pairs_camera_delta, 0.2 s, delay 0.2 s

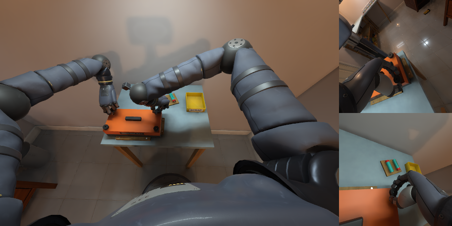R -59 -15 596, -4 62 78, 56 -63 53, 21, tips 15 28 124, 24 65 126, 7 64 126, -10 40 66, -21 39 59. L -303 -22 601, 0 51 86, -6 -86 51, 25, tips 15 -26 124, 24 -66 125, 7 -65 125, -10 -40 66, -21 -39 59. Base. Head -14 55. Camera 563, 0 -57 -82

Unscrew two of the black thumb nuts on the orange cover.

R: position x=+0 y=+1 z=+1 rotation rx=+0.0 ry=-0.8 rz=-1.1 grip=-18 thumb thumb_x=+1 thumb_y=+13 thumb_z=-4 index index_x=-1 index_y=-9 index_z=-2 middle middle_x=-1 middle_y=-7 middle_z=-3 ring ring_x=+0 ring_y=+0 ring_z=-2 little little_x=+0 little_y=+0 little_z=-2 | L: position x=+1 y=+0 z=+0 rotation rx=-0.1 ry=-0.8 rz=-1.2 grip=-5 thumb thumb_x=+0 thumb_y=-3 thumb_z=+0 index index_x=+0 index_y=+1 index_z=+0 middle middle_x=-1 middle_y=+2 middle_z=+0 ring ring_x=+0 ring_y=+0 ring_z=+0 little little_x=+0 little_y=+0 little_z=+0 | base forward=+0 left=+0 turn_left=+0.0
